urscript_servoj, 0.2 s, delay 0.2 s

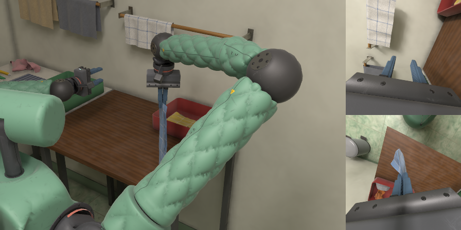R joints 139 27 -117 109 -48 76 29, 636 -9 277, -1 3 -100, -60 80 3, 2. L joints 107 79 -102 130 8 -51 -3, 763 407 237, 100 0 -3, -3 0 -100, 40. Torso joints 456. Camera -357 -710 903, 73 48 -48, 56 -83 2
servoj([2.4345, 0.4732, -2.0491, 1.9028, -0.8390, 1.3273, 0.5123]) # right
rq_move(250) # right
servoj([1.8632, 1.3848, -1.7886, 2.2735, 0.1356, -0.8822, -0.0488]) # left
rq_move(162) # left
set_torso([0.456])

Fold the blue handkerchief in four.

servoj([2.4231, 0.4610, -2.0252, 1.8840, -0.8626, 1.3692, 0.4067]) # right
rq_move(248) # right
servoj([1.8256, 1.3825, -1.7777, 2.2543, 0.0006, -0.8653, 0.0397]) # left
